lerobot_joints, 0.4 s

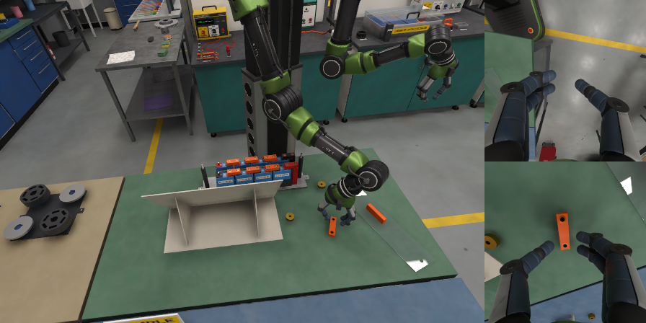R joints -17 18 60 -19 -112 -29, 501 -126 61, 4 1 -100, 71 70 3, 34, tips 0 -26 145, 12 25 146, -12 25 146. L joints 33 -12 130 -24 -86 -146, 338 441 266, 0 0 -100, 31 95 0, 29, tips 0 24 145, 12 -22 146, -12 -22 146. Torso joints 813. Base. Camera 862 -603 859, -67 28 -69, 45 89 -7
{"right_j1.pos": -17.1, "right_j2.pos": 18.4, "right_j3.pos": 60.3, "right_j4.pos": -18.8, "right_j5.pos": -112.2, "right_j6.pos": -28.6, "right_grip.pos": 27, "right_thumb_x.pos": 0.0, "right_thumb_y.pos": -25.8, "right_thumb_z.pos": 145.2, "right_index_x.pos": 11.5, "right_index_y.pos": 24.8, "right_index_z.pos": 146.4, "right_middle_x.pos": -11.5, "right_middle_y.pos": 25.1, "right_middle_z.pos": 146.2, "left_j1.pos": 33.2, "left_j2.pos": -11.7, "left_j3.pos": 130.3, "left_j4.pos": -23.7, "left_j5.pos": -85.8, "left_j6.pos": -146.5, "left_grip.pos": 23, "left_thumb_x.pos": 0.0, "left_thumb_y.pos": 23.8, "left_thumb_z.pos": 145.4, "left_index_x.pos": 11.5, "left_index_y.pos": -22.1, "left_index_z.pos": 146.2, "left_middle_x.pos": -11.5, "left_middle_y.pos": -22.5, "left_middle_z.pos": 146.3, "t1.pos": 812.7, "forward.pos": 0.0, "left.pos": 0.0, "turn_left.pos": 0.0}

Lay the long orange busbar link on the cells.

{"right_j1.pos": -17.1, "right_j2.pos": 20.4, "right_j3.pos": 55.6, "right_j4.pos": -18.5, "right_j5.pos": -111.4, "right_j6.pos": -28.1, "right_grip.pos": 27, "right_thumb_x.pos": 0.0, "right_thumb_y.pos": -25.4, "right_thumb_z.pos": 145.4, "right_index_x.pos": 11.5, "right_index_y.pos": 24.9, "right_index_z.pos": 146.3, "right_middle_x.pos": -11.5, "right_middle_y.pos": 24.8, "right_middle_z.pos": 146.1, "left_j1.pos": 33.2, "left_j2.pos": -11.7, "left_j3.pos": 130.3, "left_j4.pos": -23.7, "left_j5.pos": -85.8, "left_j6.pos": -146.5, "left_grip.pos": 23, "left_thumb_x.pos": 0.0, "left_thumb_y.pos": 23.8, "left_thumb_z.pos": 145.4, "left_index_x.pos": 11.5, "left_index_y.pos": -22.0, "left_index_z.pos": 146.2, "left_middle_x.pos": -11.5, "left_middle_y.pos": -22.6, "left_middle_z.pos": 146.2, "t1.pos": 812.7, "forward.pos": 0.0, "left.pos": 0.1, "turn_left.pos": 0.0}
